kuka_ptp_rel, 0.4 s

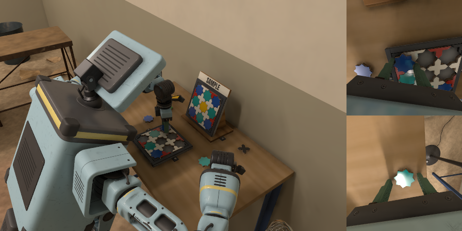R joints 106 82 -72 125 90 -93 42, 396 -388 22, 0 1 -100, 3 -100 -1, 67. L joints 131 23 -98 105 98 -84 58, 466 59 38, 0 0 -100, -38 -93 1, 51. Torso joints 343. Base. Camera -75 -806 878, 45 66 -60, 83 -56 0

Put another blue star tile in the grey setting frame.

R: PTP_REL {A1 -0.29, A2 0.07, A3 -0.16, A4 0.03, A5 -0.27, A6 0.36, A7 -0.05}
L: PTP_REL {A1 -0.33, A2 -0.04, A3 -0.19, A4 -0.01, A5 -0.37, A6 0.23, A7 0.04}
L: GRIP(46.7)
